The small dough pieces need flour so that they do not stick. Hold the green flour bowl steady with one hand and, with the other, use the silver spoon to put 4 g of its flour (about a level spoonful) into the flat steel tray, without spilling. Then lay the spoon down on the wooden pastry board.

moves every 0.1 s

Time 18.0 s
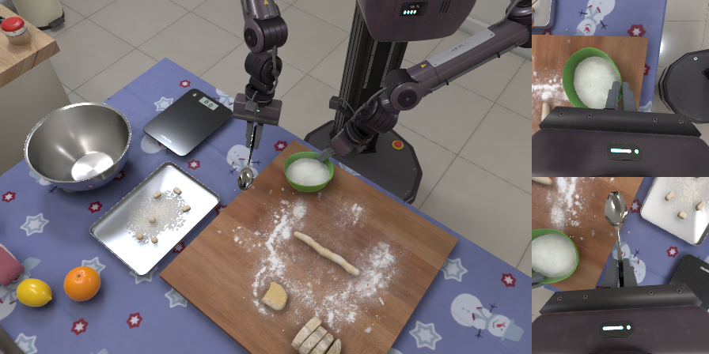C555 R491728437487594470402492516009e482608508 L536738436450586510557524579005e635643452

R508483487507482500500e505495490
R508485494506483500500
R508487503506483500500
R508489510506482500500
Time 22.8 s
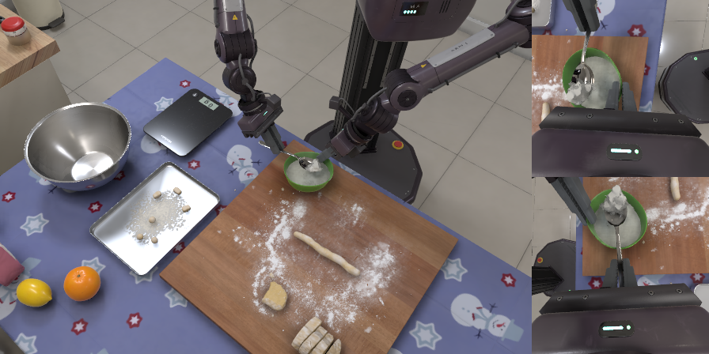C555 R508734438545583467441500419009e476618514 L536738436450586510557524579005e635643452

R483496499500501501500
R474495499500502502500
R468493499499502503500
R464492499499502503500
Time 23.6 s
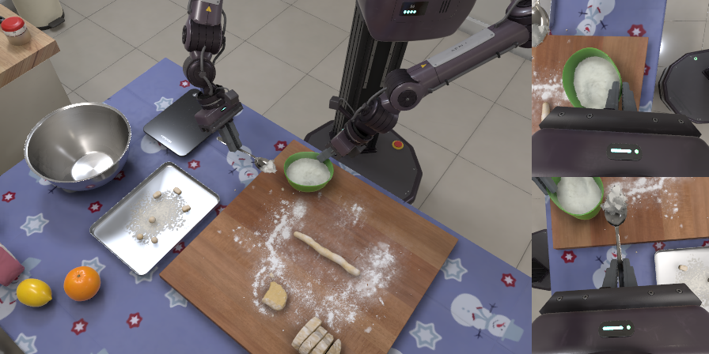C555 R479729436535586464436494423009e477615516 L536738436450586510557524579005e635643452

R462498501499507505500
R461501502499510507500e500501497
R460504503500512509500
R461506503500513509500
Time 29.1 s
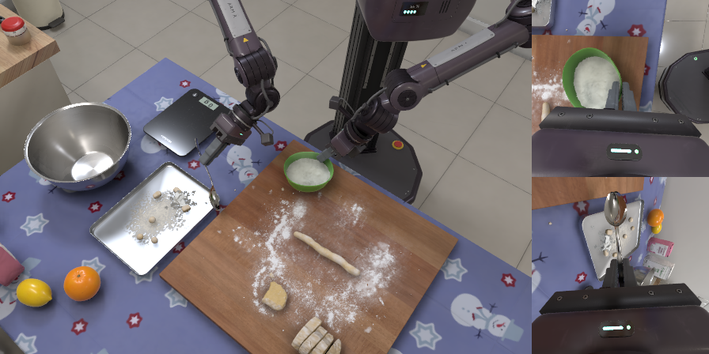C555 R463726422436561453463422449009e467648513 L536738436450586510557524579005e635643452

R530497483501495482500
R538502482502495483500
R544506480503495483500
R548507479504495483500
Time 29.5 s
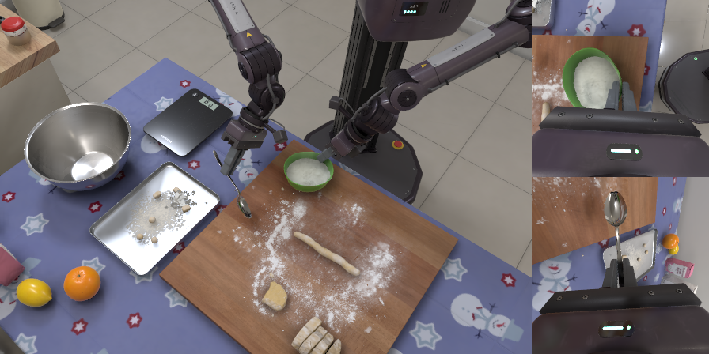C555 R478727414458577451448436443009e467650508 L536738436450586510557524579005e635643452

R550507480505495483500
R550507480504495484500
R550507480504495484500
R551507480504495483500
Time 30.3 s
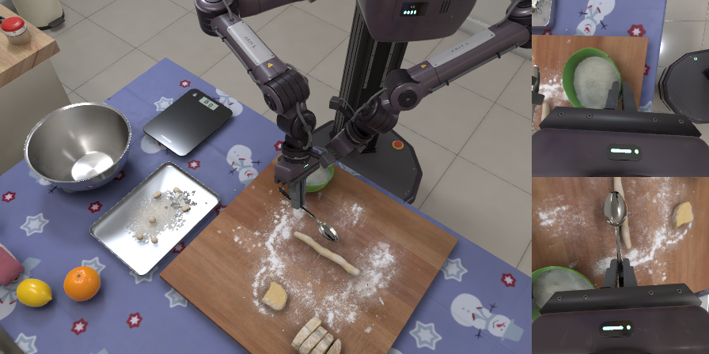C555 R522735396509592461435476428009e473662483 L536738436450586510557524578005e635643452

R550504481504495484500e515511472
R549505482504495484500
R540507484503496487500
R528510490502497491500
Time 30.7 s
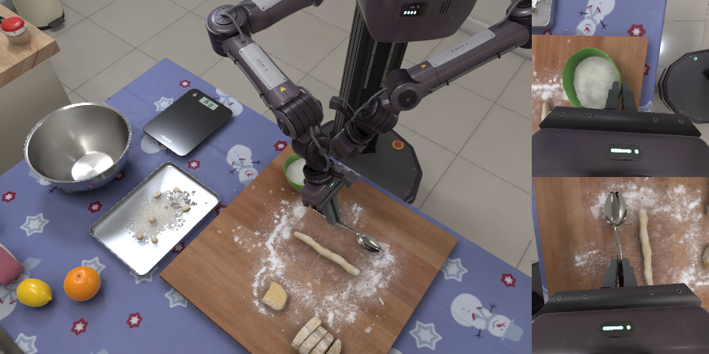C555 R540737388531590468436494423009e480667472 L536738436450586510557524578005e635643452

R516514495501499494500
R507516498500500497500
R502516501
R501514501
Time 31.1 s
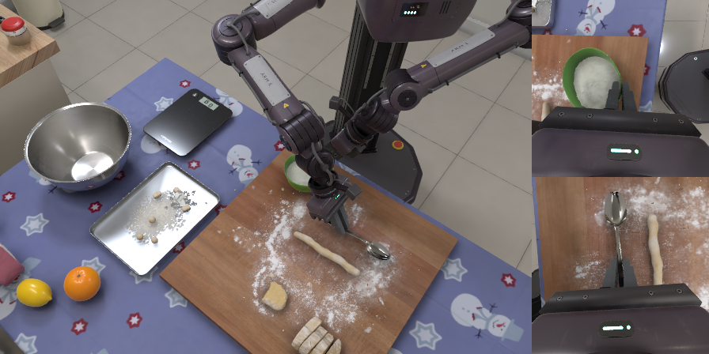C555 R546745386538588470438500422009e483670470 L536738436450586510557524579005e635643452

R501510501
hold
hold
hold
hold
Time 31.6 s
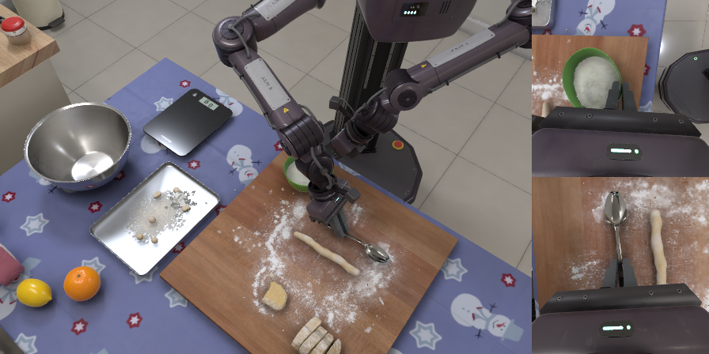C555 R547748386537588470438500422009e483671470 L536738436450586510557524579005e635643452

hold
R500499500
hold
hold
R501499501500500500515 L501499501500500500521
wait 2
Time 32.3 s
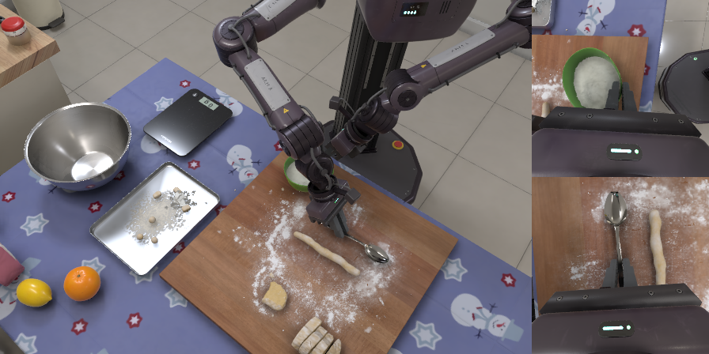C555 R546748386537588470438500422009e483671470 L536738436450586510557524579005e635643452

hold
hold
hold
hold
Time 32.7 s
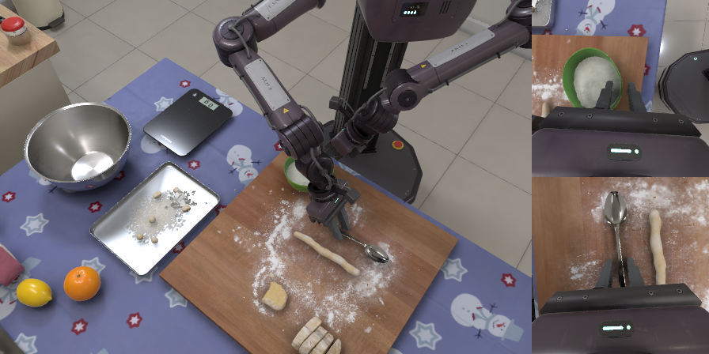C555 R546748386538588470438500422024e483671470 L536738436450586510557524579026e635643452

R500495502 L501496502
R499488502 L502490502
R499476502 L504480503
R498464503500500500503 L505470504
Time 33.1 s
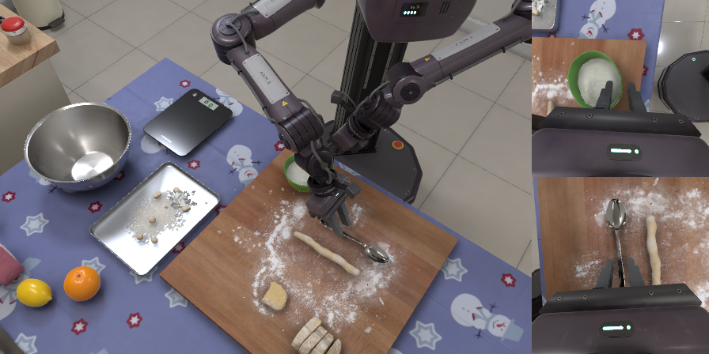C555 R546741386538588470438500422024e482670470 L536732436450586510557524579026e637640453

R496461512499498500500 L512467498
R494466525497495501500 L522472486
R492478536496493502500 L528478479
R492489544495491503500 L529483477
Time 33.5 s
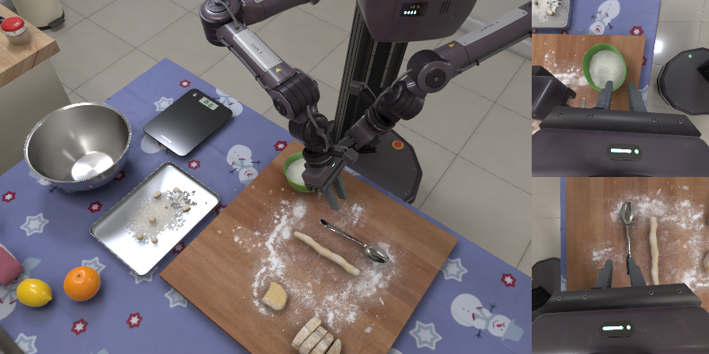C555 R542728398538587468444495417027e476664479 L546721430450586510557524579026e645632453

R491496549495490503500 L524489480
R491497550495490503500 L516492487
R491497550494490503500 L509495494
R491497550494490503500
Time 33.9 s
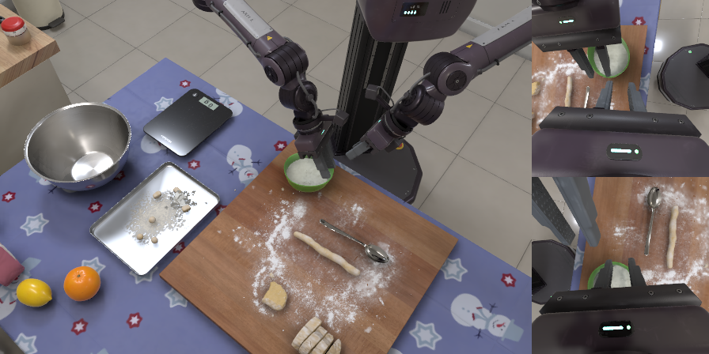C555 R539727417539586467456486411027e468655499 L552718424450586510557524579026e651630453

R491497549495490503500e495476548
R491497546495490503500
R494497536496492502500
R496499525498495502500
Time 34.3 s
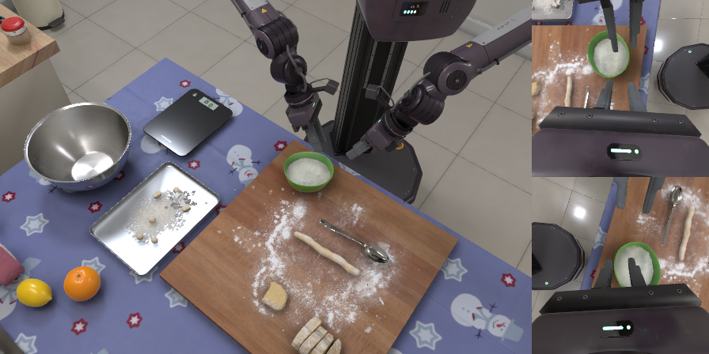C555 R534726437540585466470477407027e468644519 L552718425450586510557524579026e651630453

R498499513499497501500
R500499505
R501500502500500500500
hold
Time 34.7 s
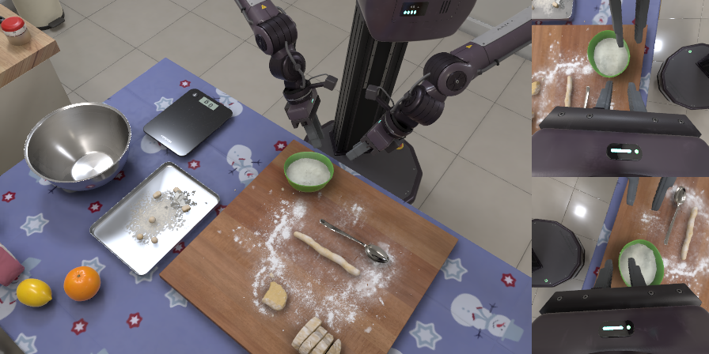C555 R534726439540585466472476407027e468642523 L552718424450586510557524579026e651630453

hold
hold
R500503500
R500508499
R500513498
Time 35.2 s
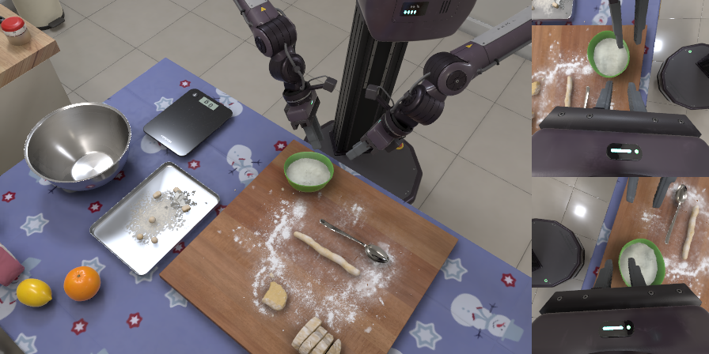C555 R534728439540585466472476407027e468643522 L552718424450586510557524579026e651630453

R500515498
R499516498
R500516497
R500514498500501501500
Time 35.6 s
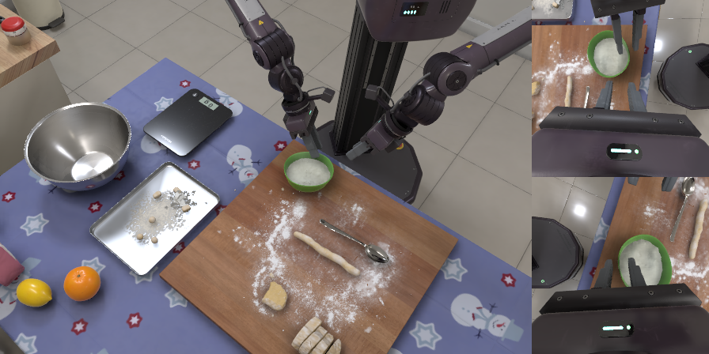C555 R533736437540585466472476407027e468644518 L552718424450586510557524579026e651630453

R500510499
hold
hold
R501499501
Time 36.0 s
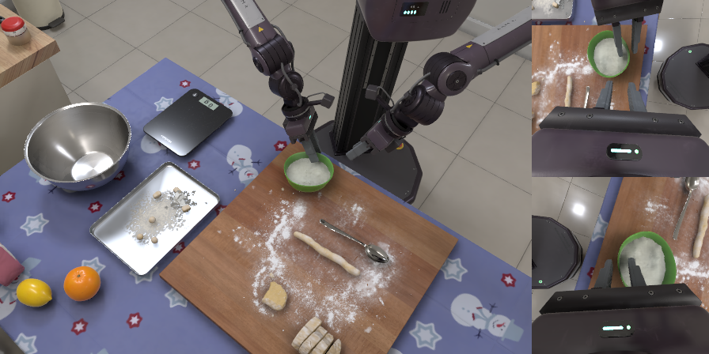C555 R533738437539585466471476407027e467645516 L552718424450586510557524579026e651630453

R501499501500500500495
hold
hold
R500499501499500500495
hold
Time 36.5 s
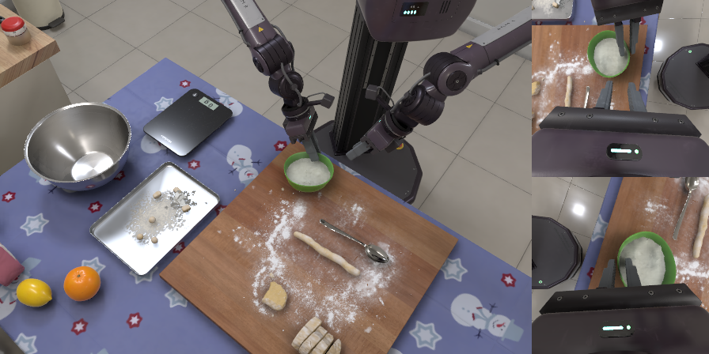C555 R533738436539585465471476407017e467645516 L552718424450586510557524579026e651630453

R501500501500500500495
hold
R501499501500500500497
hold
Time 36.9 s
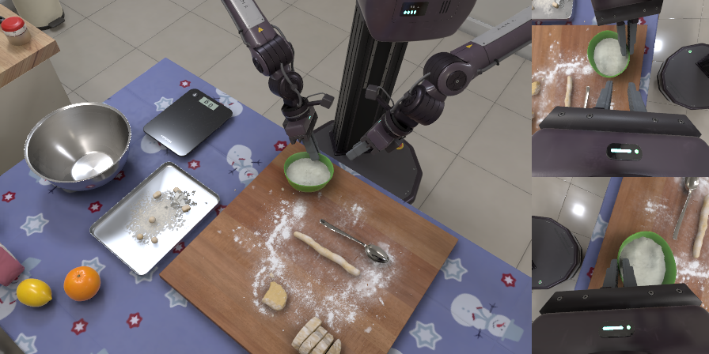C555 R533739436539585465471476407008e467645516 L552718424450586510557524579026e651630453

R501499501500500500497
hold
hold
hold
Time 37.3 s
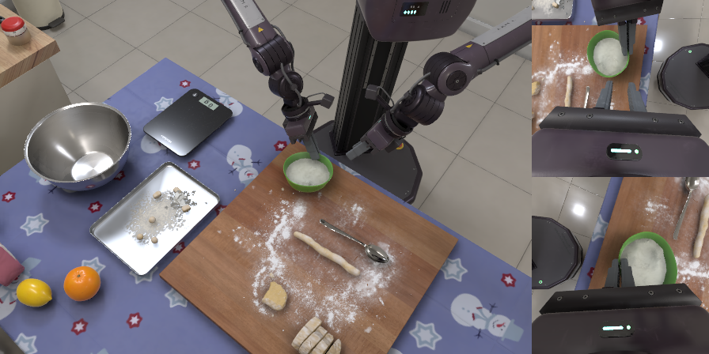C555 R533739437539585466471476407004e467645516 L552718424450586510557524579026e651630453

R501499501500500500497
R500496500
R498490497499500500500
R493486490499502500505
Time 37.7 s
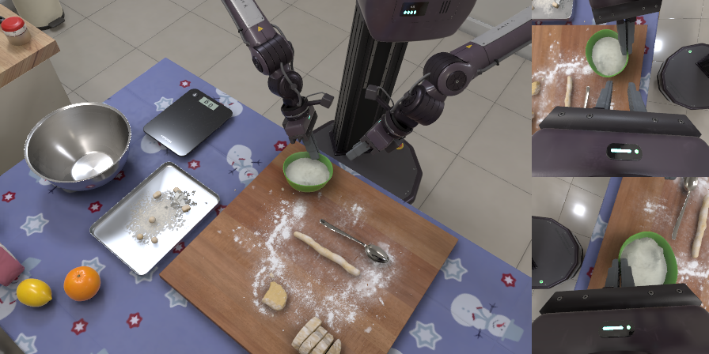C555 R533737436539585466471476407003e467645516 L552718424450586510557524579026e651630453

R486486483499504500500
R480489475499507500500
R476494470500509501500
R475497468500510501500
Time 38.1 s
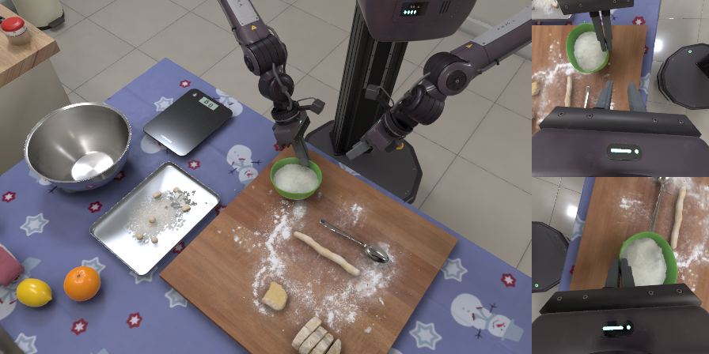C555 R526733427536585462464476410004e467646514 L552718424450586510557524579026e651630453

R475498468499511500500
R475499468499511500500
R475498468499511501500
R474498468499511501500
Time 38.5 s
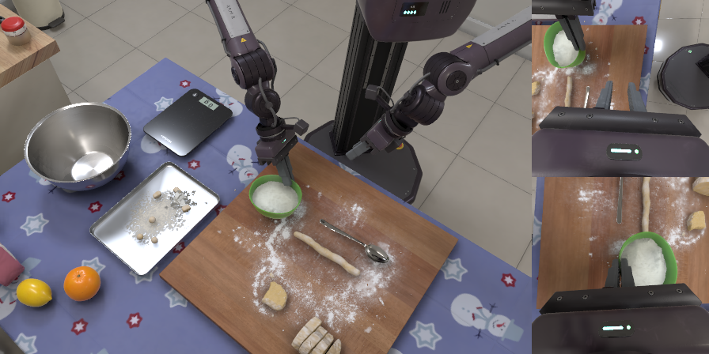C555 R513733411529585457448476418004e467650508 L552718424450586510557524579026e651630453

R474498468499511500500
R475498468499511500500
R475498468499511501500
R474498469500511501500
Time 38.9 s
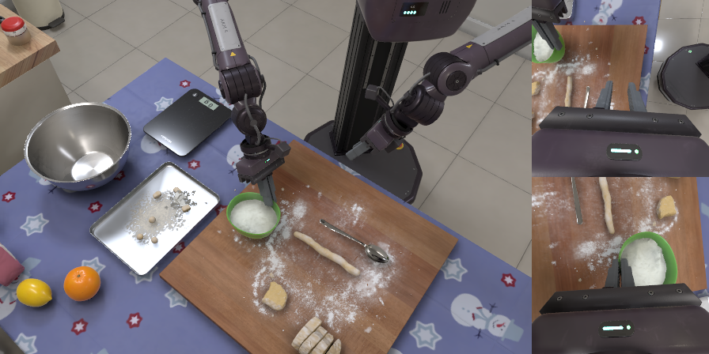C555 R503733398523585453436476427004e468655500 L552718424450586510557524579026e651630453

R474498469500511501500
R475499469499511501500
R475498469499511500500
R476498471499510500500e509509473
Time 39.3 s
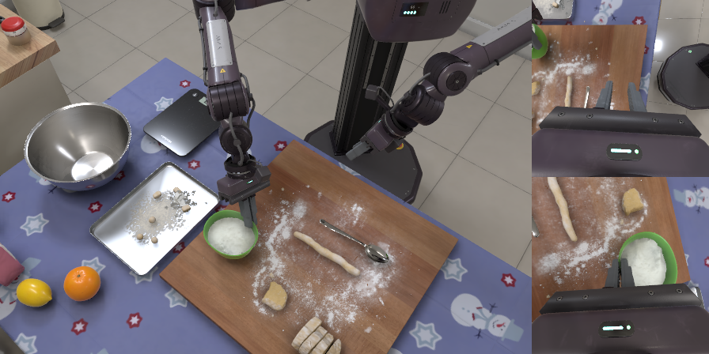C555 R490733381513585450424476440004e471660490 L552718424450586510557524579026e651630453

R480500476499508501500e509507475
R486503483499505501500e508507480
R491507490500503501500e507507484
R495509494e506506489
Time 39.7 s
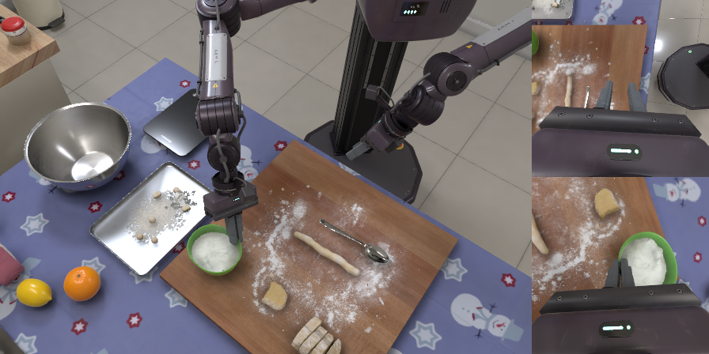C555 R483735373509585449419476446004e474662482 L552718424450586510557524579026e651630453

R497508496e504503492
R498506498e503502494
Re503504495
hold
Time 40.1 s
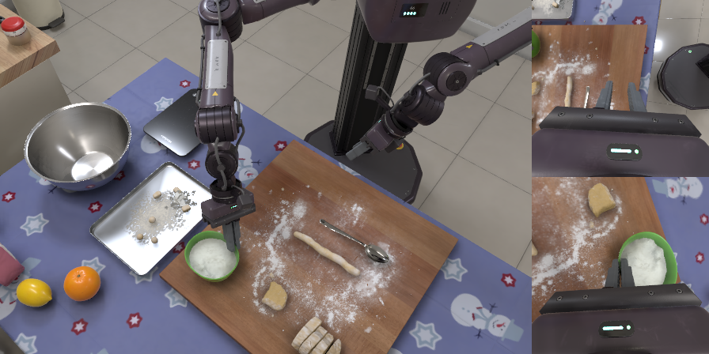C555 R482738371509585449419476447004e475663481 L552718424450586510557524579026e651630453

hold
hold
hold
R501498501499500500523
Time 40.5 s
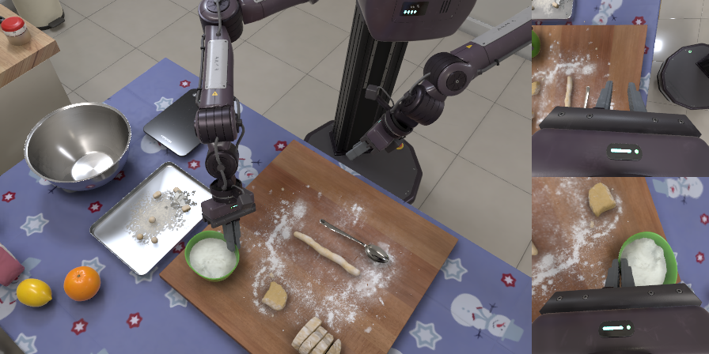C555 R482739371508585449419476447004e475663481 L552718424450586510557524579026e651630453

hold
R501498502500500500500
hold
hold
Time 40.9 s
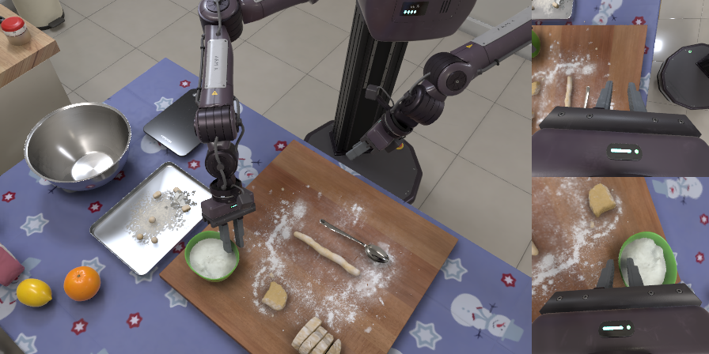C555 R482738371509585448419476447027e475663481 L552718424450586510557524579026e651630453

hold
hold
R501495502
R503488502
R504476504
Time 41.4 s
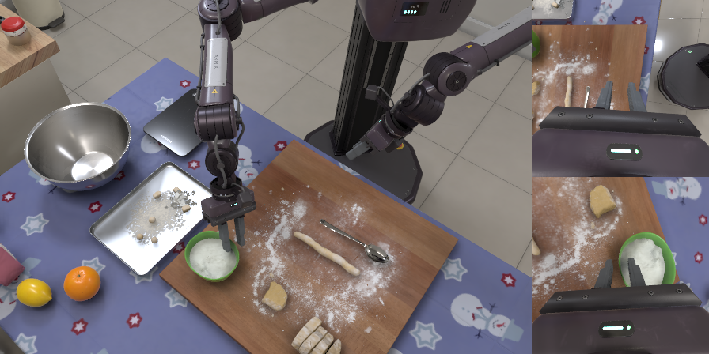C555 R482736371509585448419476447027e474663481 L552718424450586510557524579026e651630453

R506465506
R505459509
R502457512
R500464512
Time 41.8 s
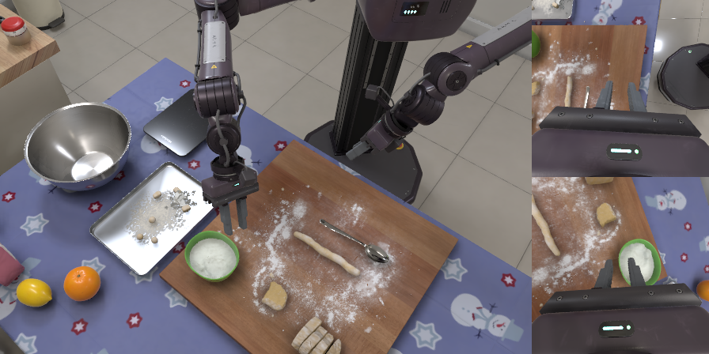C555 R484722374509585448419476447027e472659485 L552718424450586510557524579026e651630453

R500476509
R501487506
hold
hold
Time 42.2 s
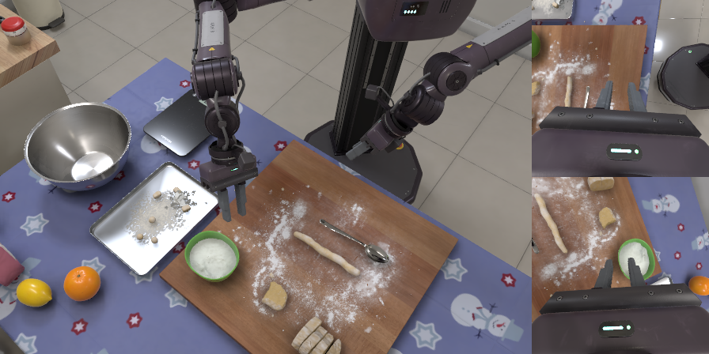C555 R483713377509585448419476447027e471657487 L552718424450586510557524579026e651630453

hold
hold
hold
hold
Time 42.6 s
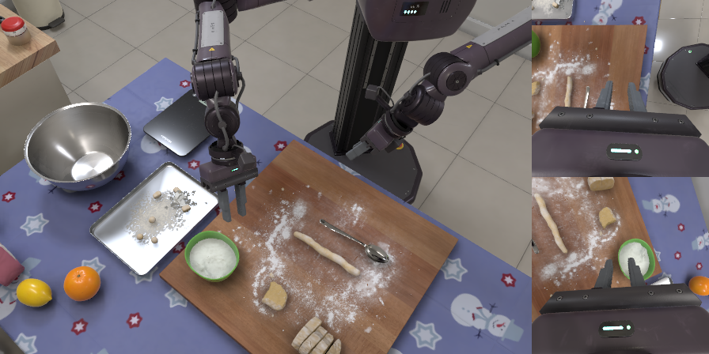C555 R483713377509585448419476447027e471657487 L552718424450586510557524579026e651630453

hold
hold
hold
hold
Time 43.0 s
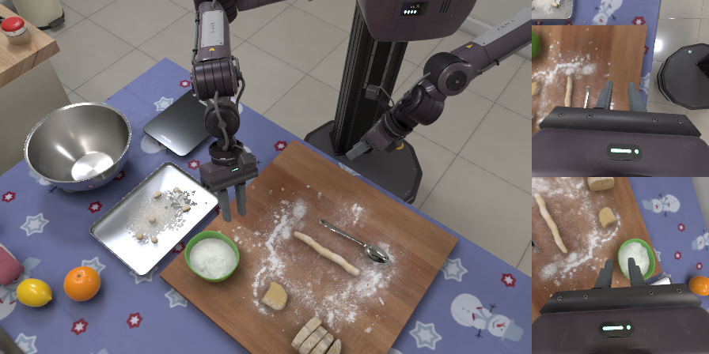C555 R483713377509585448419476447027e471657487 L552718424450586510557524579026e651630453

done
